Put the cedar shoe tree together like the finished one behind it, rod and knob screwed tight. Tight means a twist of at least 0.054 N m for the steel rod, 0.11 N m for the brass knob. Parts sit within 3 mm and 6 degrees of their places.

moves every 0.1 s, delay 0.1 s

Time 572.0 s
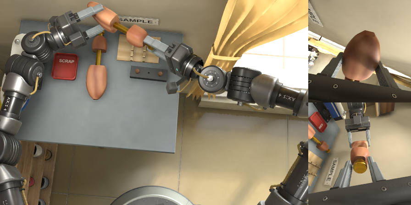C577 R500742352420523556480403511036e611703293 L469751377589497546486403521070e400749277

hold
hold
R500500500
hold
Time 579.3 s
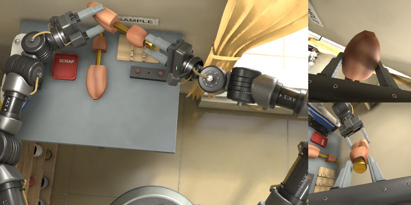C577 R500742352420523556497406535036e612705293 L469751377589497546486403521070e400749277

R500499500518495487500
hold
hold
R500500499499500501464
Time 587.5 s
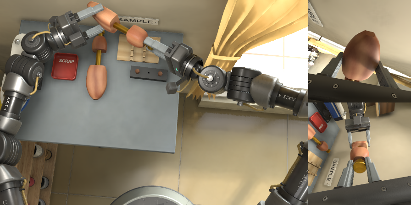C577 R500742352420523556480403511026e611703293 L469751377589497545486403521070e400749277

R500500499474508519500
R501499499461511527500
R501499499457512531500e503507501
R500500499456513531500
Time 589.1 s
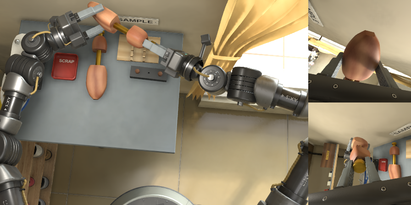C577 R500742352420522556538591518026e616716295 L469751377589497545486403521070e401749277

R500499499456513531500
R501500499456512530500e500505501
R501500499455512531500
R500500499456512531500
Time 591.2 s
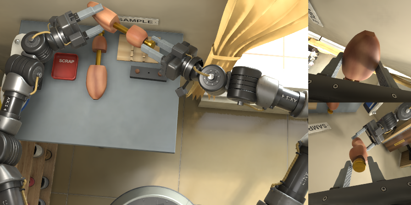C577 R500742352420523556440458432036e616725297 L469751377589497546486403521070e400749277

R500500499527492481500
R500499499539488473500e499492499
R500499499543487469500
R500499499544488468500
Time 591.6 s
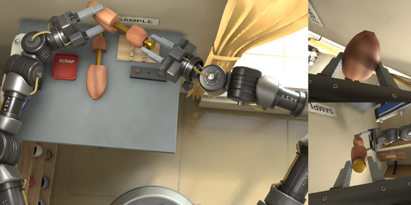C577 R500742352420523555444506417036e617724296 L469751377589497546486403521070e400749277

R500500499544488468500
R500500500543487469500e498491499
R500500500543487469500
R500499500544487469500
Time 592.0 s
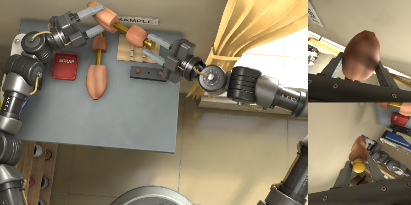C577 R500742352420523556477573436036e616720296 L469751377589497545486403521070e400749277

R500500499544487469500e499492499
R500499499544487469500
R500499499544488469500
R500500499544488469500
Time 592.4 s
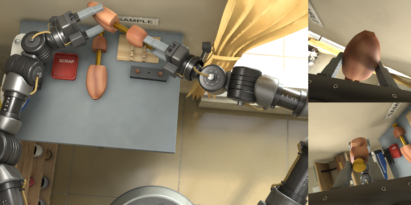C577 R500742352420523555523597493036e616717295 L469751377589497546486403521070e400749277

R500499499544487468500e498490498
R500500499544487468500
R500499500544487469500e498490498
R500500500544487469500
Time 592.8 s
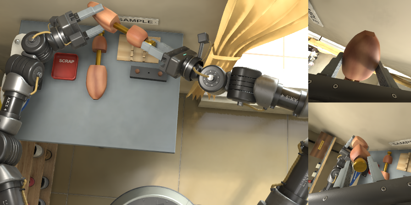C577 R500742352420523556554569548036e615714295 L469751377589497545486403521070e400749277

R500499499544487469500
R500500499544487468500
R500499499544488469500e498489498
R500499500544487469500
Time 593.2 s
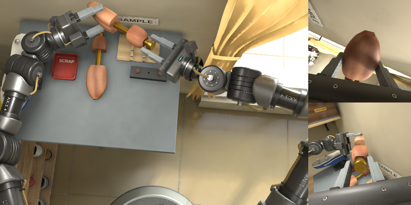C577 R500742352420523556555490583036e614711294 L469751377589497546486403521070e400749277

R500500499544487469500
R500500499543487469500
R500500499543488469500e497490498
R500499500544488469500
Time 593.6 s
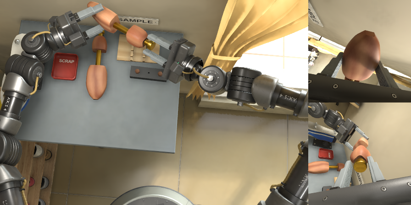C577 R500742352420523556521424561036e613707294 L469751377589497546486403521070e400749277

R500499499544487469500
R500499499534490475500e496490498
R500500500518495487500
hold
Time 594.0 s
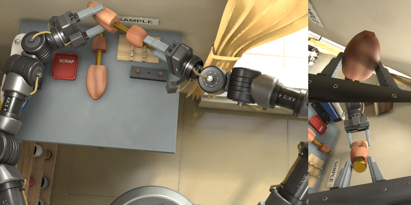C577 R500742352420523556481403513036e612703293 L469751377589497546486403521070e400749277

hold
R501499499500500500464
hold
hold
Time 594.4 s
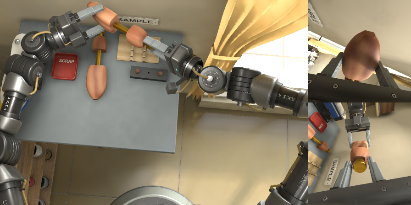C577 R500742352420523556480403511036e611703293 L469751377589497546486403521070e400749277

hold
hold
hold
R500500500490503507500
R500500499474507519500
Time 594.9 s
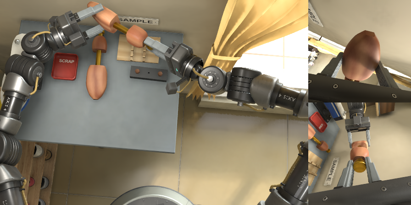C577 R500742352420523556480403511026e611703293 L469751377589497545486403521070e400749277

R500500499462511527500
R500500500457512530500e503507501
R500500500456513531500
R500500499456513532500
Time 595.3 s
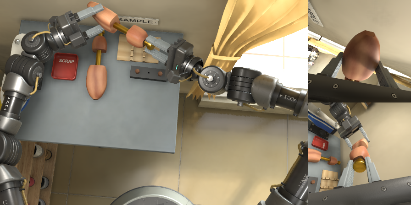C577 R500742352420523556509413549026e613706294 L469751377589497545486403521070e400749277

R500500499456513531500e502508502
R500500499456512531500
R500500499456512531500
R500500499456513531500e502506501
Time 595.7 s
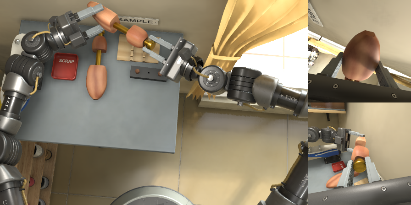C577 R500742352420523556552480583026e614710294 L469751377589497545486403521070e400749277

R500500499456513531500
R500499499456513531500
R500500499456512531500e501507501
R500500500456512531500
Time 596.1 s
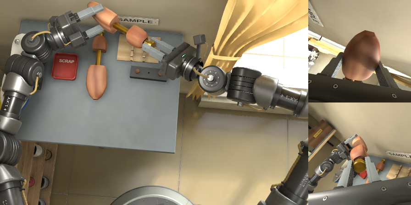C577 R500742352420523556558554561026e615713295 L469751377589497545486403521070e401749277

R500500499456513531500
R500499499456513531500
R500500499455513531500e501505501
R500500499455513531500
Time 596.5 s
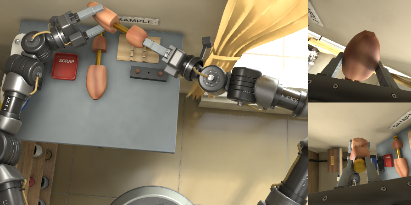C577 R500742352420523556529596502026e616717295 L469751377589497545486403521070e401749277

R500500499456512531500
R500500499456512531500e501507501
R500500499456512530500
R500500499456512530500
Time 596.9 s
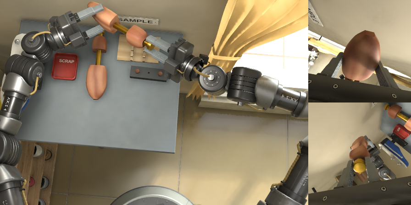C577 R500742352420522556481579442026e616720296 L469751377589497545486403521070e400749277

R500500499456512531500e500505501
R500500499455512532500
R500499499455512532500
R500499499456513532500
